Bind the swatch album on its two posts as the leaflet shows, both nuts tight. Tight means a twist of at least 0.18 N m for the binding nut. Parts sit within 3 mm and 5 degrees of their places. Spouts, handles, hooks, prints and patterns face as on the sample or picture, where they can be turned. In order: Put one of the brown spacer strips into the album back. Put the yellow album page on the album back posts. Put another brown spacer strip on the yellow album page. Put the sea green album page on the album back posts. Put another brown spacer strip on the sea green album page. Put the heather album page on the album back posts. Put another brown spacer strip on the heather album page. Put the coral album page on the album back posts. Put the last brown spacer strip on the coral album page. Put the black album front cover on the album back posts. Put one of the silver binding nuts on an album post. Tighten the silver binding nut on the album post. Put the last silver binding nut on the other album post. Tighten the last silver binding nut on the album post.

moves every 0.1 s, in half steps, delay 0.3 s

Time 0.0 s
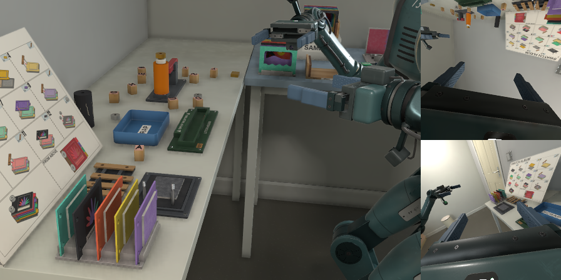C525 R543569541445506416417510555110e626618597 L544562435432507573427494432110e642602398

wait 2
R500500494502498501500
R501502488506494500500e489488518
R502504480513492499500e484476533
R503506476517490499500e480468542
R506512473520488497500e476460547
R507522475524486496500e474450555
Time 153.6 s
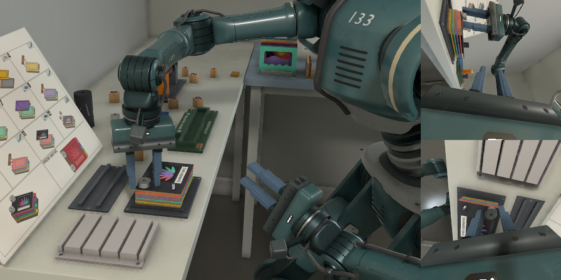C525 R473618452500600500407500464034e494562524 L520605446431464562532407482024e586593349

R498500499501388498500
R500500500500388500500
R500500500500396500500
R500500500502406499500
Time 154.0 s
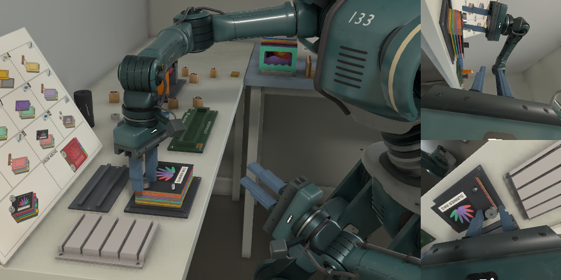C525 R473618452500600500463500407034e494560524 L520605446431464562532407482024e586593349

R500498500502426501500
R500498500500452500487
R500500500500482500500
R500502500500512500500
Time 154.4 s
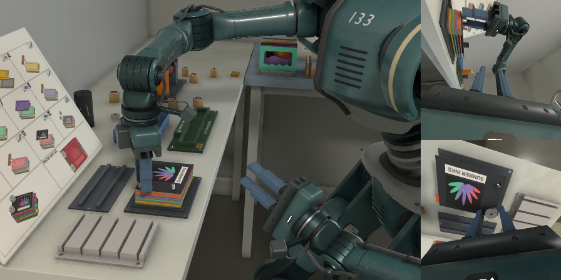C525 R473618452500600500538500408034e494559524 L520605446431464562532407482024e586593349

R500502500500552500500
R500502500500588500500
R500502500499604502496
R500502500499608502500
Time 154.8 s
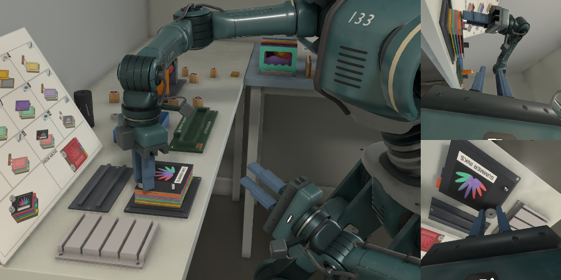C525 R473618452499600500553500415024e494559524 L520605446431464562532407482024e586593349

R500502500499608502500e502516501
R500502500499606502500
R500502500499606502500
R500502500499608502500
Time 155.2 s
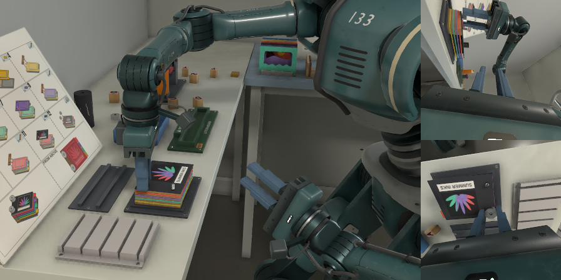C525 R473618452500600500485500401024e494560524 L520605446431464562532407482024e586593349

R500502500499608502500
R501502498499606502500
R501502498499606504500
R500502500499608504500
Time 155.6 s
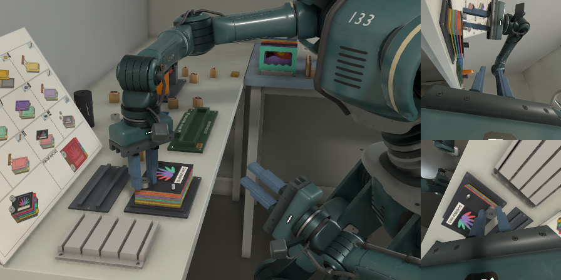C525 R473618452500600501419500442024e494562524 L520605446431464562532407482024e586593349

R500502500499608502500
R500502500499608502500
R500502500499606502500
R500502500499606502500
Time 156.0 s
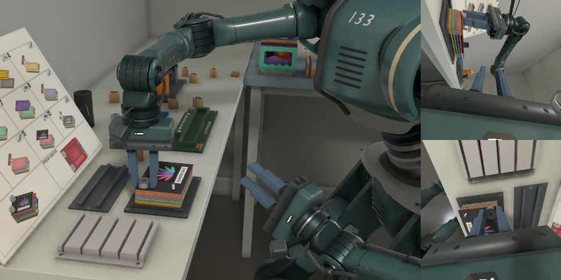C525 R473618452500600500401500517024e495564524 L520605446431464562532407482024e586593349

R500502500501608502500
R500502500501608502500
R500502500501608502500
R500502500499606502500
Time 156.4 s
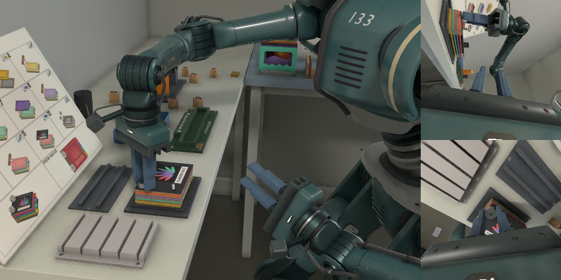C525 R473618452500600499443501582024e495566524 L520605446431464562532407482024e586593349

R500502500499606502500
R500502500500608500500
R500502500500608500500
R500502500499606502500
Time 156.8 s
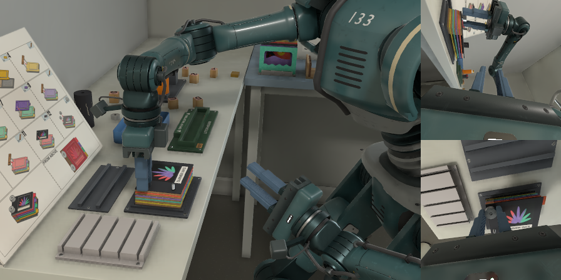C525 R473618452500600500519500598024e495568524 L520605446431464562532407482024e586593349

R500502500500606500500
R500502500500602500500
R500502500499580502500
R500502500499554502510
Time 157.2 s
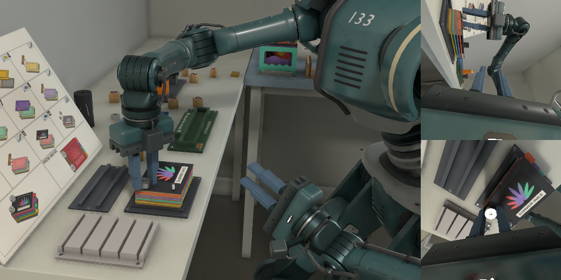C525 R473618452500600500584500555024e496570524 L520605446431464562532407482024e586593349

R500502500500528500500
hold
hold
hold
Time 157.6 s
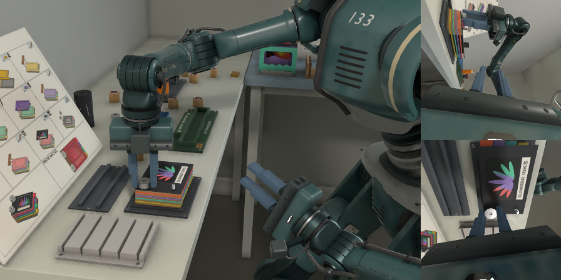C525 R473618452500600500600500499026e496572523 L520605446431464562532407482024e586593349

hold
R498500499500474500500
R500500500500446500500
R500500500500420500500
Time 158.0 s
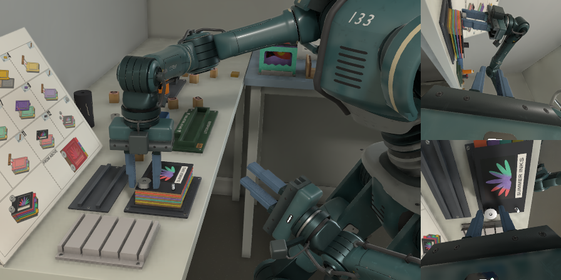C525 R473618452500600500600500495034e497573523 L520605446431464562532407482024e586593349

R500500500500404500500
R500500500500396500500
R500500500500394500500
R500498500501394498500
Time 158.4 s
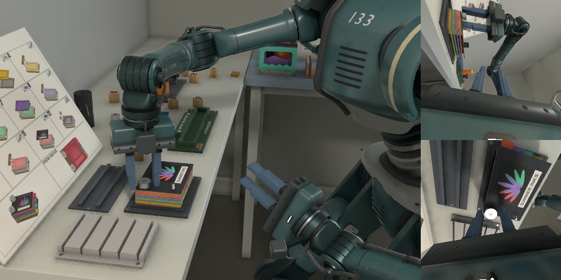C525 R473618452500600500592500539034e496571523 L520605446431464562532407482024e586593349

R500500500502394499500
R500500500500394500500
R500500500500394500500
R500500500500394500500
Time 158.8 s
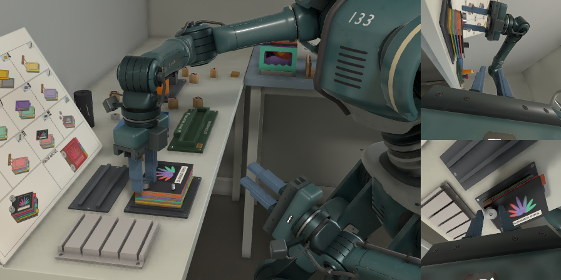C525 R473618452500600500538500592034e495568524 L520605446431464562532407482024e586593349

R500500500501394498500
R500500500501394498500
R500500500500396500500
R502500501500396500500
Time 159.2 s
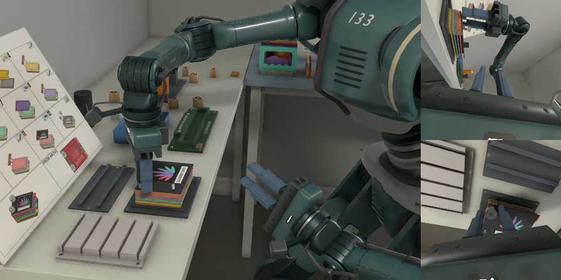C525 R473618452500600500461500592034e495566524 L520605446431464562532407482024e586593349

R499498502501394498500
R498498499501394498500
R500500500500394500500
R502502501500394500500
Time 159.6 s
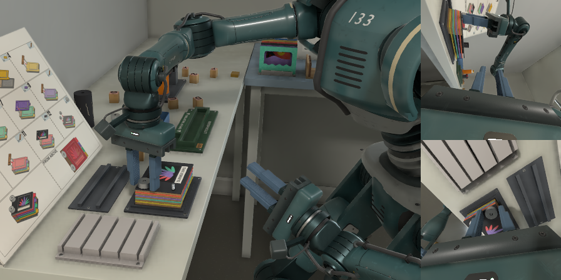C525 R473618452500600500407500538034e494564524 L520605446431464562532407482024e586593349

R499500502501394498500
R498500499501394498500
R500500500500394500500
R500500500500394500500
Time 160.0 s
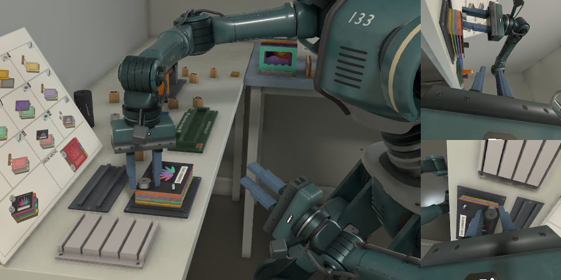C525 R473618452500600500408499461034e494562524 L520605446431464562532407482024e586593349

R500500500501394498500
R500500500502394499500
R500500500500396500500
R500500500500394500500
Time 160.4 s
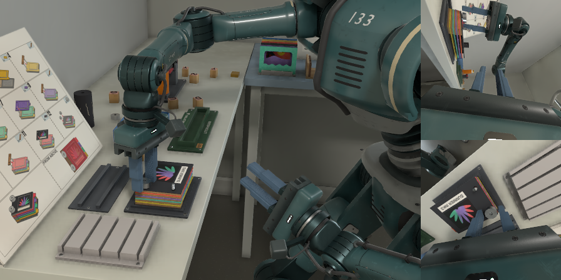C525 R473618452500600500463499407034e494561525 L520605446431464562532407482024e586593349

R500500500501396498500
R501498498501402498500
R500498500500412500500
R500500500500430500500
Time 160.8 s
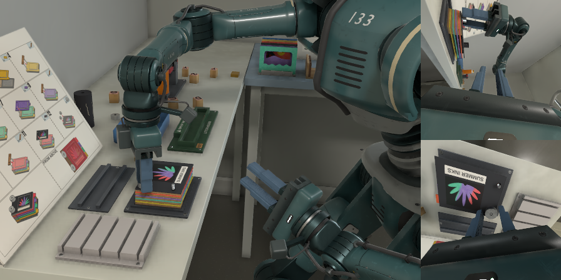C525 R473618452500600500539500408034e494559525 L520605446431464562532407482024e586593349

R500502500500452500500
R500502500500474500500
hold
hold
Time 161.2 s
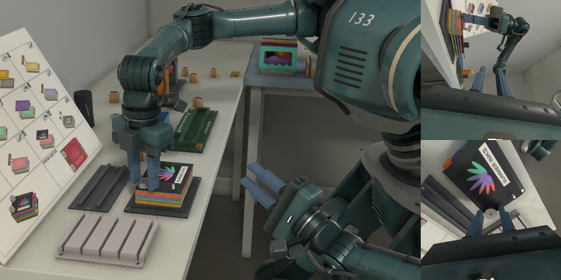C525 R473618452500600500584500445034e494559524 L520605446431464562532407482024e586593349

R500500500502502501487
hold
R500500500500500500500
hold
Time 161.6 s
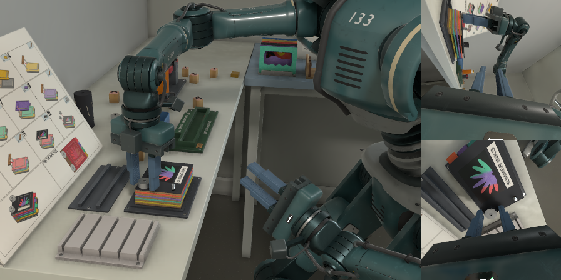C525 R473618452500600500587500451034e494559524 L520605446431464562532407482024e586593349

R500500500500504500500
R500500500500522500496
R500500500500546500500
R500500500500576500500
R500500500498598501500
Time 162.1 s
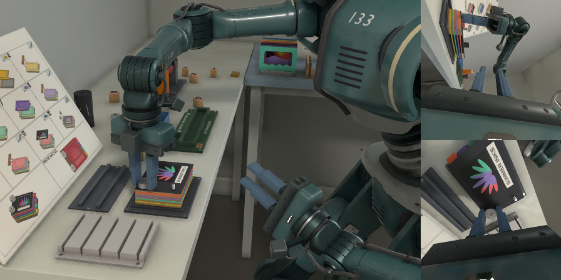C525 R473618452500600500587501450024e494558524 L520605446431464562532407482024e586593349

R500500500499606502500
R500500500499608502500
R500500500499608502500
R500500500499610502500e502516501
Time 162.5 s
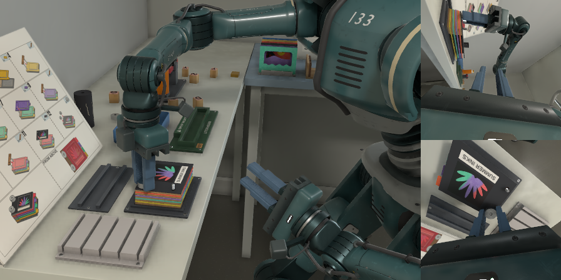C525 R473618452500600500551500414024e494559524 L520605446431464562532407482024e586593349

R500500500499610502500
R500502500499610502500
R501502498499608502500
R501502498499608502500
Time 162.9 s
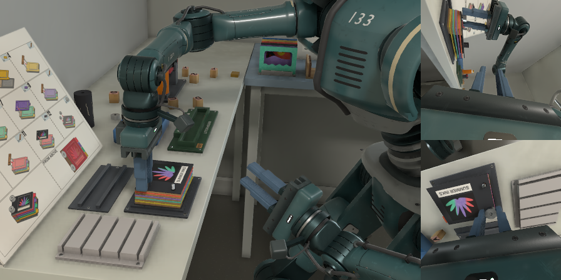C525 R473618452500600500473500404024e494561524 L520605446431464562532407482024e586593349

R502500501499610502500
R500502500499610502500
R500502500499610502500
R500502500499610502500
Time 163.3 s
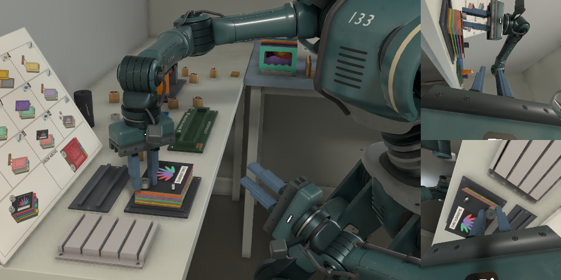C525 R473618452500600500412500452024e494563524 L520605446431464562532407482024e586593349

R500502500499610502500
R500502500499608502500
R500502500499608502500
R500502500499608502500
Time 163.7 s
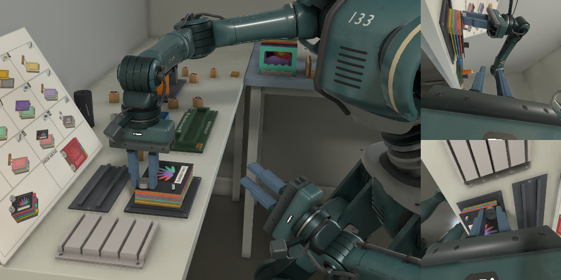C525 R473618452500600500405500531024e495564524 L520605446431464562532407482024e586593349

R500502500500600500500
R500502500502588501500
R501502498502574501500
R501500498502560501500
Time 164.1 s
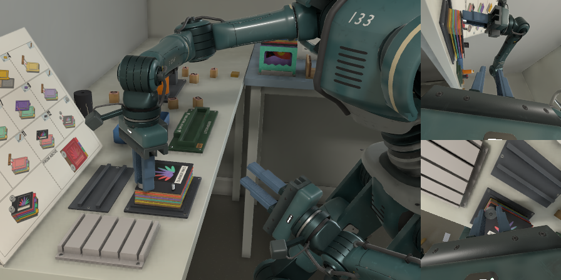C525 R473618452500600499456500590024e495566524 L520605446431464562532407482024e586593349

R502500501500548500500
R502500501499540502500
R502500501500532500500
R500502500500526500500
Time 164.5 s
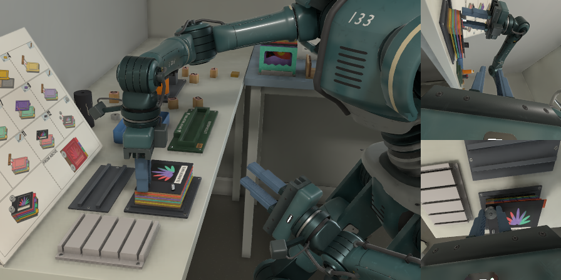C525 R473618452500600500510500600024e495568523 L520605446431464562532407482024e586593349

R501502498500516500500
hold
R502500499
hold
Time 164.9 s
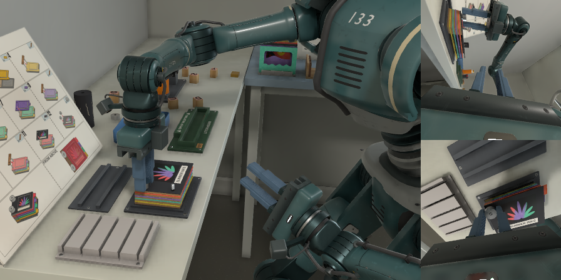C525 R473619452500600500533500594024e495568524 L520605446431464562532407482024e586593349

R502500499500502500516
hold
hold
hold
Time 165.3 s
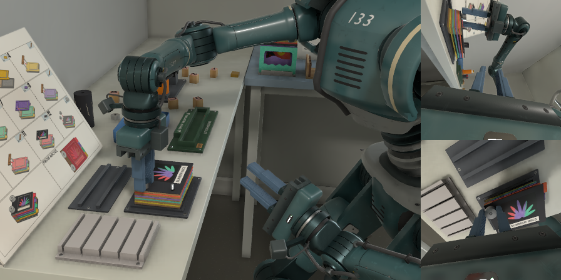C525 R473618452499600500535500594024e495568524 L520605446431464562532407482024e586593349

hold
R498500499500496500500
R498500499501488498500
R500500500501464498500
R500500500500438500500
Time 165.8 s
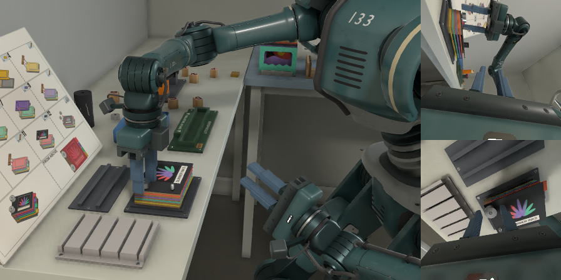C525 R473619452499600500536500593040e495568524 L520605446431464562532407482024e586593349

R500500500500416500500
R500500500501402498500
R499500502501410498500
R500498500500428500500
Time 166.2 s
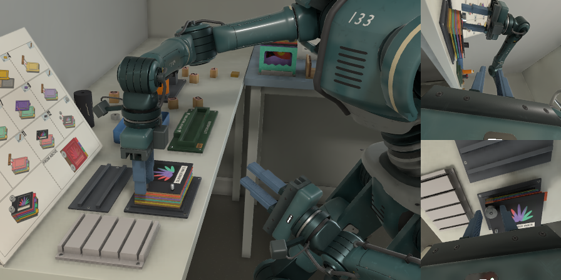C525 R473619452500600500511500599040e495568523 L520605446431464562532407482024e586593349

R500494500500456500500
R500488500500480500500
R499472504
R497458510
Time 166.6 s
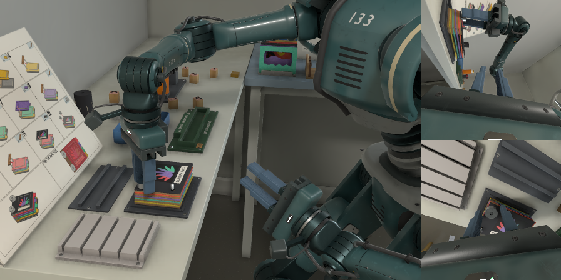C525 R473618452500600500449499586040e495566524 L520605446431464562532407482024e586593349

R494464529497504503500
R490482551496508507500
R482496578497512512500
R477500595496514513500
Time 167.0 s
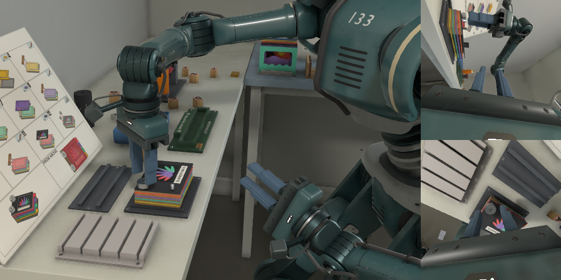C525 R473613453499600500442499581040e494563525 L520605446431464562532407482024e586593349

R476500606496514513500
R475500609496516513500
R475500609496516515500
R475500609494516515500
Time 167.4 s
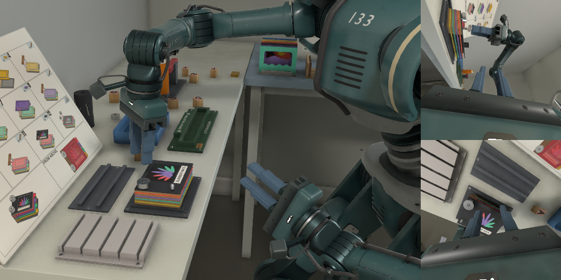C525 R469611468491600498448497586040e495562541 L520605446431464562532407482024e586593348

R475498611496516515500
R475500611496516515500
R475500609496516515500
R475498609496516515500
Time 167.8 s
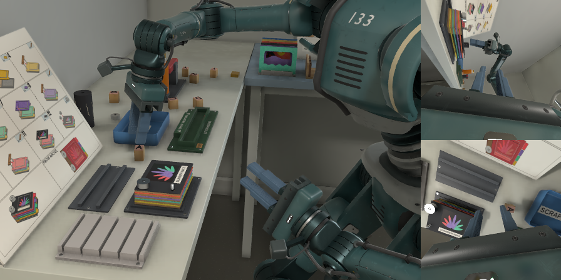C525 R463610492480598495459496591040e503562564 L520605446431464562532407482024e586593348

R475498611496516515500
R475498611496516515500
R475498611496514515500
R475500611496514515500
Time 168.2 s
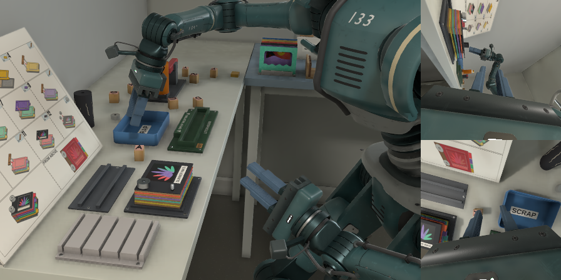C525 R458610516468594495471495596040e517561582 L520605446431464562532407482024e586593348

R475500611494516515500
R476498607494516515500
R480500594496516515500
R482504578496516515500
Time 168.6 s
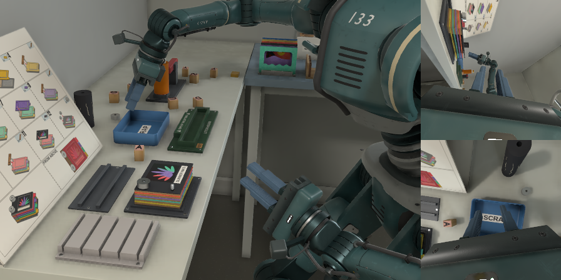C525 R452610540457590496483496598040e532559594 L520605446431464562532407482024e586593348

R488516551496514513500
R492526529497510510500
R497528512
R499524502499502502500
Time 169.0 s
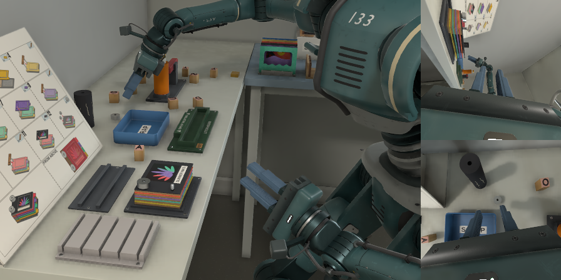C525 R448610560446584498495499600040e542557599 L520605446431464562532407482024e586593348

R501514498
R500506500
hold
hold
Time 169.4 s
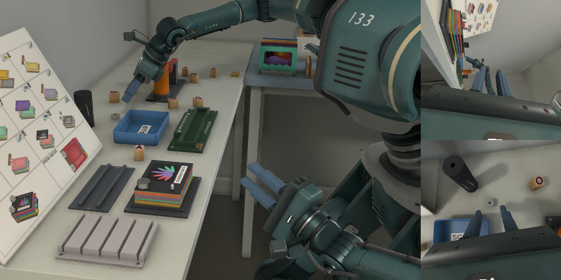C525 R447615564442582499500500600040e544558600 L520605446431464562532407482024e586593348

hold
R492506498500504500500
R482514497502508501500
R468528497502512499500e463512483
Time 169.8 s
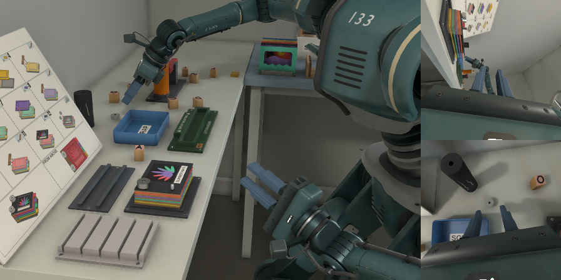C525 R447616564442582500500500600040e544558600 L520605446431464562532407482024e586593349

R459536497500514500500
R464534496500514500500
R478532498500510500500
R490526499
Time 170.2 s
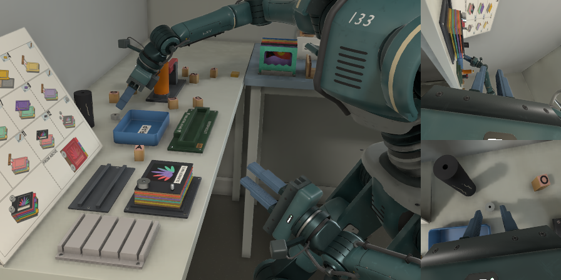C525 R442620564443582504506500600040e539560598 L521605446431464562532407482024e586593349

R498522499
R500514500
R500510500
hold
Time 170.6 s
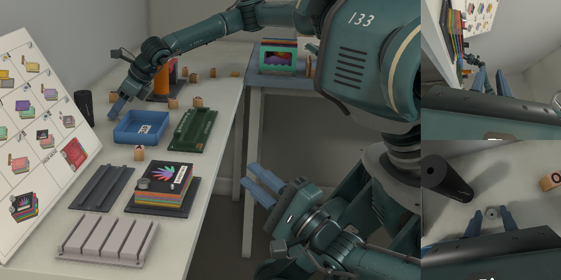C525 R437627563443582507512500599040e533563594 L520605446431464562532407482024e586593348

hold
R500500500500500500482
hold
hold
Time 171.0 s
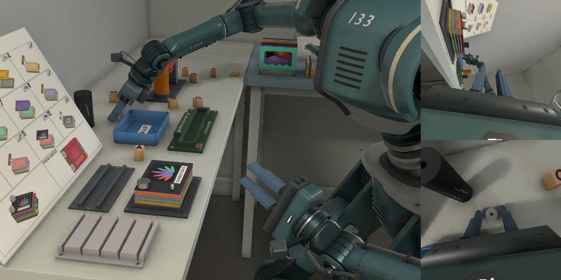C525 R437629563443582507512500599040e533564594 L520605446431464562532407482024e586593348

hold
R500498500
R502490501
R502478501
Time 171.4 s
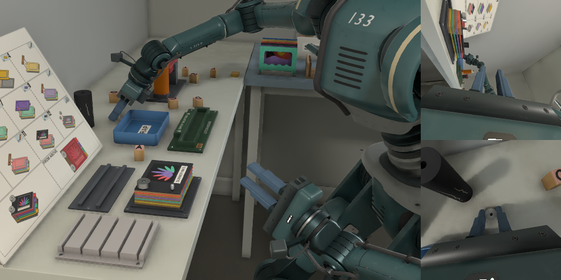C525 R437629563443582507512500599024e533564594 L520605446431464562532407482024e586593348

R506462500
R509452498
R507456498
R504470499
